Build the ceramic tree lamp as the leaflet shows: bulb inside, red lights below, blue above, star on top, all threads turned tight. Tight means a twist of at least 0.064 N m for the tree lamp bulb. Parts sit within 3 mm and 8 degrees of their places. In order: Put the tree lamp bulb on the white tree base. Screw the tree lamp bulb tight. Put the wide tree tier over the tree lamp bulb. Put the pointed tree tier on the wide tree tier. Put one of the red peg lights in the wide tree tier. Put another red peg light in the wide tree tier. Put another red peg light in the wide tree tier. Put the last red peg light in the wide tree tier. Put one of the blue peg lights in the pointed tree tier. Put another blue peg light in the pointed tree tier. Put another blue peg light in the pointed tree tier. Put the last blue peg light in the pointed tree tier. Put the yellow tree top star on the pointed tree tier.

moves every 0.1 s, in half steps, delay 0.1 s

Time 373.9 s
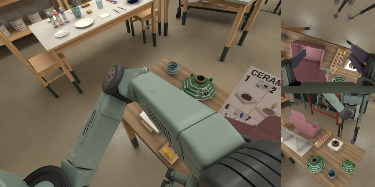C551 R522599251500600500415500552120e481577321

hold
B504502500
B514509500
B527517500
B539525500
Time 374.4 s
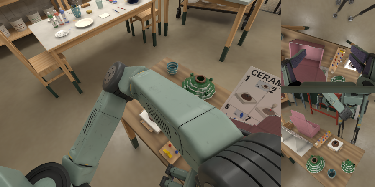C551 R522599254500600500415500552120e481577323

B547529500
B550531500
B548530500
B541526500
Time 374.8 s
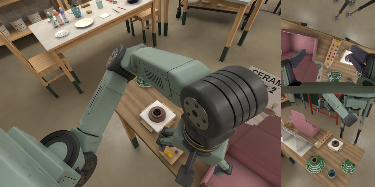C551 R522599277500600500415500552120e481577344

B529518500
B515509500
hold
hold
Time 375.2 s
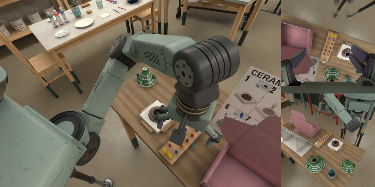C551 R522599290500600500415500552120e480577360

hold
hold
hold
hold
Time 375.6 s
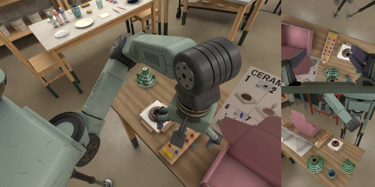C551 R522599289500600500415500552120e481577360

R501500502500498500460
R506504508500484500460
R514508517500470500460
R525512529500462500460
R533516540500458500460
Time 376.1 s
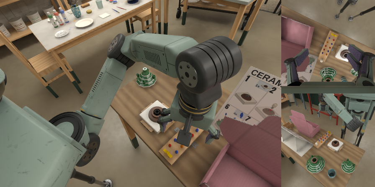C551 R524600292500600500408500540106e479577360

R542520549500460500460
R547522555500460500460
R552524559500460500460
R550524560502460499464
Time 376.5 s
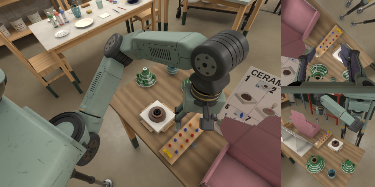C551 R531604300500600500401500515074e476577363

R549526558502462499500
R551526557500462497500
R552530559500460497500
R548532557500460500500
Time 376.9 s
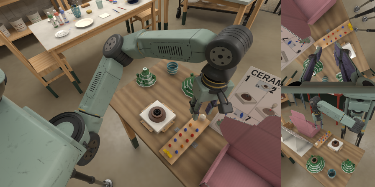C551 R543610314500600500401500484039e474578364

R546538553500460500500
R543544550502460499500
R536554540502460499500
R528564532502460499500
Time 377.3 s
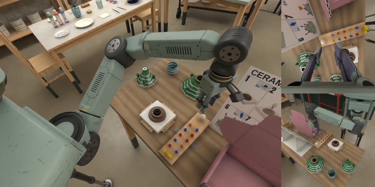C551 R552617324499600500409499459039e475581365

R521572522502462499500
R513574515500462497500
R506566508499460498500
R501556502500460500500
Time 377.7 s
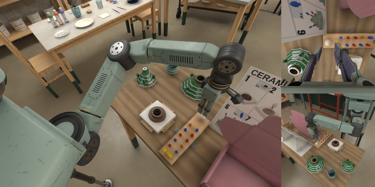C551 R556633329500600500426500433039e476586367

R500542500500460500500
R499530498502464499500
R500514500500476500500
R500504500
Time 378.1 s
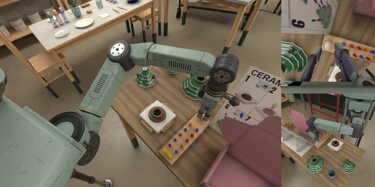C551 R556641329500600500447500415039e475588368

hold
hold
R500514500
R500528500
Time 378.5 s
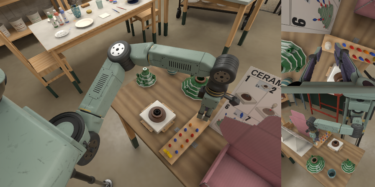C551 R556641329500600500448500415039e475588368

R500536500
R500534500499500498500
R500528500
R500520500
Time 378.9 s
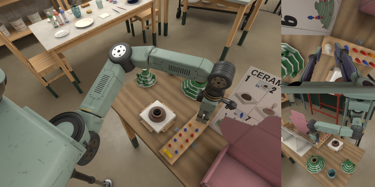C551 R556648330500600500448500415039e475591369

R502512499
R500508500
hold
hold
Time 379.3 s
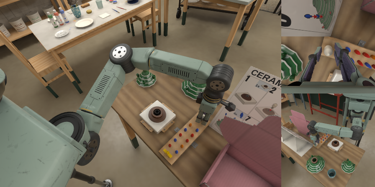C551 R557651329500600499448500415039e475592370

R500500500
R500500500500500500483
hold
hold
hold
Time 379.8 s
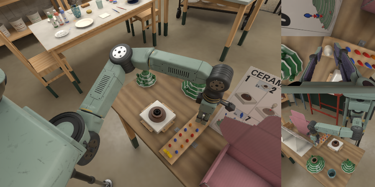C551 R557651330500600499448500415032e475592370

hold
hold
hold
R500500500500500500497
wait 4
R500494500
R500488500
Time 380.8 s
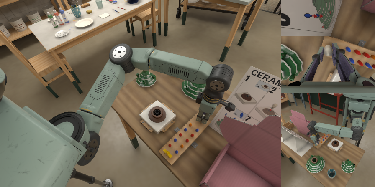C551 R557651330500600499448500415024e475592370

R500474500
R500464500500498500500
R493458500502484499500
R481460504501468502500
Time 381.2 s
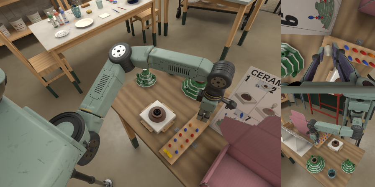C551 R556646330500600499448500414024e475590369

R457466509501460502500
R435472512500458500500
R420478513500460500500e429502528
R417482515498460501500e430514530
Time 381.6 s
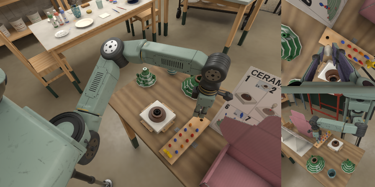C551 R549639331501600500471501404024e467584370

R418484516498458501500e426504523
R418484516498458501500
R417484515501460502500
R416486516500460503500
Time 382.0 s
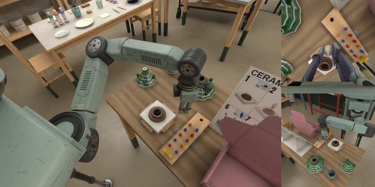C551 R532635334501600500500500400024e451584375

R417486515500458503500
R419488514498458501500e419506504
R429492511498460501500e434524508
R442498512498460501500e444520503
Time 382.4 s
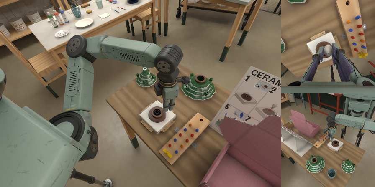C551 R514632337501600500530500404024e433582376

R461508508500458503500
R481516504501460502500
R494514502501476502500
R498506501
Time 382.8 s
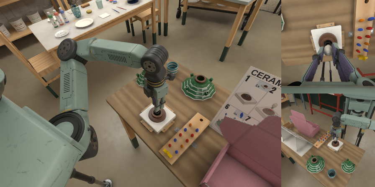C551 R506633339500600500555500417024e424583375

hold
hold
hold
R500508500498500501500
R500514500
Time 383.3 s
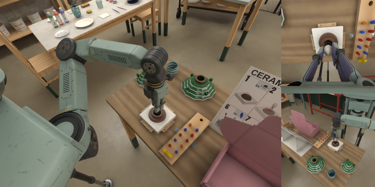C551 R506634339500600500559500419024e423582375

R500516500
R500514500
R500512500
R500510500
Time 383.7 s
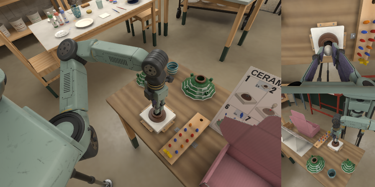C551 R506637339499600500559500419024e424584376

R500506500
R500504500
hold
hold
R500502500499542498500
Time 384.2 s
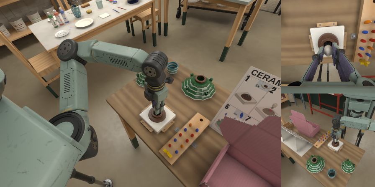C551 R506639339500600500559500419024e424584376

R500502500499584498500
R502502499500604500500
R502502499500610500500
R500502500499608498500e507524507
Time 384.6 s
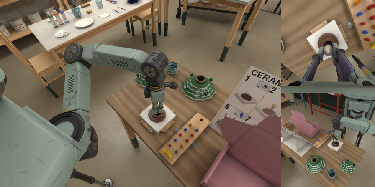C551 R506639339500600500516500401024e426591378

R500502500499608498500e502514503
R500502500500608500500e500500500
R500502500500608500500e498492497
R500502500499610498500e496496498
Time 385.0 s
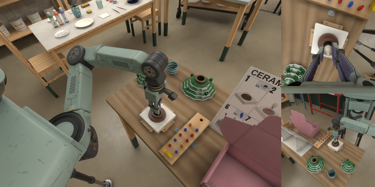C551 R506639339500600500436500424024e427595380

R500502500499608498500e499500498
R500502500500608500500e506506501
R500502500500608500500e503502500
R500502500500608500500e501506502
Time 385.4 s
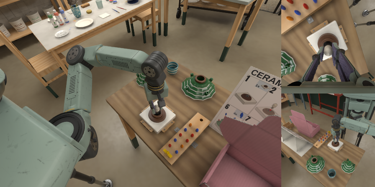C551 R506639339500600500400500490024e427594379

R500502500500606500500e500500500
R500502500500606500500e501504502
R500502500500608500500e496492498
R500502500500608500500e501504502
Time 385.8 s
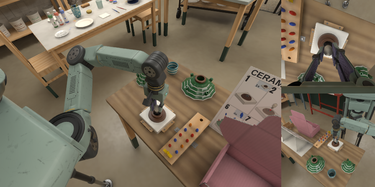C551 R506639339500600500421500561024e427594380

R500502500500608500500e497496500
R500502500500606500500e502508503
R500502500500600500509
R500502500500564500500
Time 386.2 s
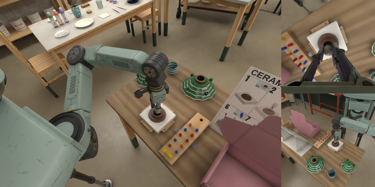C551 R506639339500600500477500597024e427594380

hold
R498500501500504500500
R500500500500494500500
R500500500500458500500
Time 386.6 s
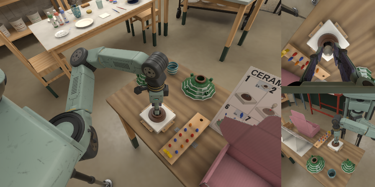C551 R506639339500600500505500600033e428598381

R500498500500418500500
R500498500500394500500e478446483
R500500500500392500500
R500500500500390500500
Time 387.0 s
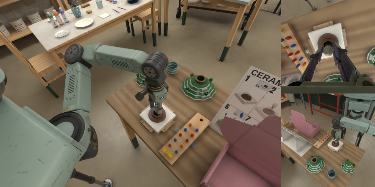C551 R506639339500600500449500586033e426592379

R500500500500394500500e490476490
R500500500500390500500e495490496
R500500500500392500500e498502501
R500500500500392500500e496494498
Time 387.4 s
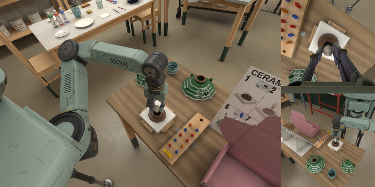C551 R506639339500600500404500527033e424585376

R500500500500394500500e497500500
R500500500500394500500e500506503
R500500500500392500500e500500500
R500500500500392500500e501504502
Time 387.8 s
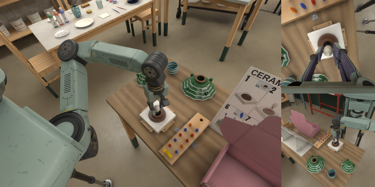C551 R506639339500600500408500462033e424585376

R500500500500392500500e500500500
R500500500500390500500e501504502
R498500501500392500500e497492495
R500500500500394500500e499498498
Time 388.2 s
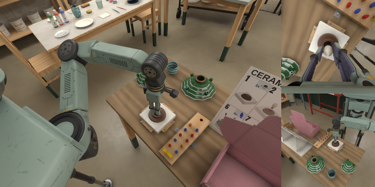C551 R506639339500600500470500405033e424585376

R500500500500392500500e503504500
R500500500500392500500e503502500
R500500500498392501500e501504502
R500500500498392501500e503500500
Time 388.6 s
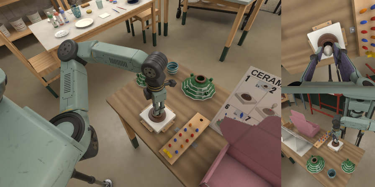C551 R506639339500600500545500411033e423585376

R500500500500392500500e504506502
R500500500501392502500e500492497
R500500500501392502500e500494497
R500500500500390500500e500500500
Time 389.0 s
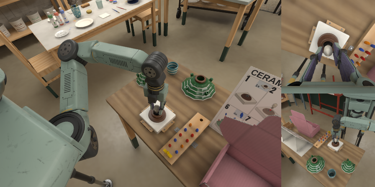C551 R506639339500600500594500467033e424585376

R500500500500392500500e499498498
R500500500500394500500e495484493
R500500500500400500500e499492496
R500500500500434500500
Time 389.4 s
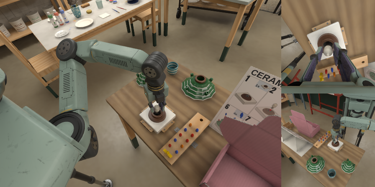C551 R506639339500600500591500542033e423583375

R500500500500474500500
hold
R500500500500500500488e502508503
hold
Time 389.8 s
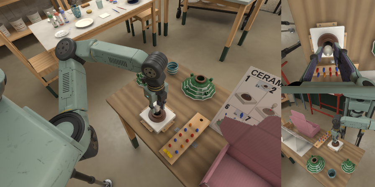C551 R506639339500600500581500559033e423582375

hold
hold
hold
hold
R500500500500544500500
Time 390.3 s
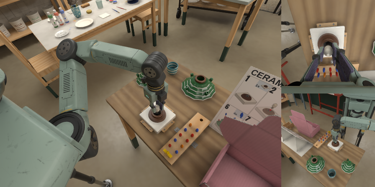C551 R506639339500600500581500559023e423584376

R500500500500586500500
R500500500500606500500
R500500500500606500500e520558520
R502500499500606500500e510528510
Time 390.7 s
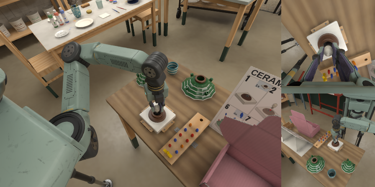C551 R506639339500600500599500514023e425590378

R502500499497606500500e505514504
R500500500499606498500e499500498
R500500500499610498500e501508502
R500500500500608500500e499494498
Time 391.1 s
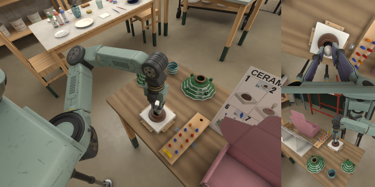C551 R506639339500600500582500442023e427594380

R500500500500608500500
R499500498500608500500e500500500
R500500500499610498500e497500500
R499500498500610500500e495488496
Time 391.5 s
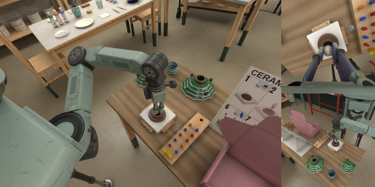C551 R506639339500600500518500402023e427595380

R500500500500610500500e500502500
R500500500498608501500e500498500
R500500500498608501500e500504503
R500500500500606500500e498500501
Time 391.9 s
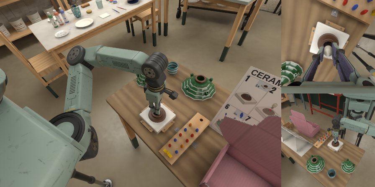C551 R506640339500600500444500417023e427595380

R500500500500608500500e497496500
R500500500500610500500e497496500
R500500500500608500500e496498501
R500500500500610500500e501504502
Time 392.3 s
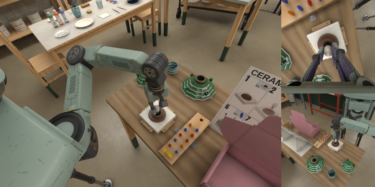C551 R506640339500600500402500478023e427594380

R500500500500606500500e501504502
R500500500499608498500e500504500
R500500500499606498500e497500500
R500500500500608500500e501504502
